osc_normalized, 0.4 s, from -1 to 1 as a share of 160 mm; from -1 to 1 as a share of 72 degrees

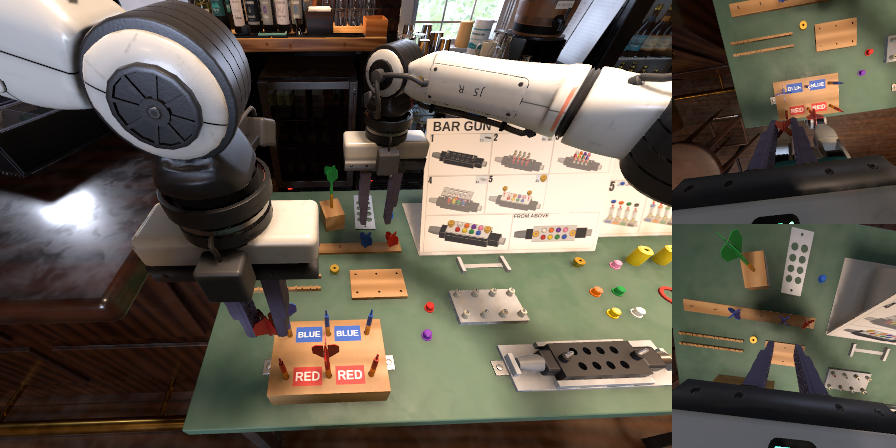R 553 -68 989, -2 0 -100, 5 -100 0, 36. L 301 84 1048, 1 1 -100, 5 -100 -1, 24. Base. Camera 152 2 1351, 72 1 -69, 2 -100 0

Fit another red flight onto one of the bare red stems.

[0.187, 0.034, -0.256, 0.000, 0.000, 0.000, 0.44, -0.061, -0.020, -0.059, 0.000, 0.000, 0.000, 1.00, 0.000, 0.000, 0.000]
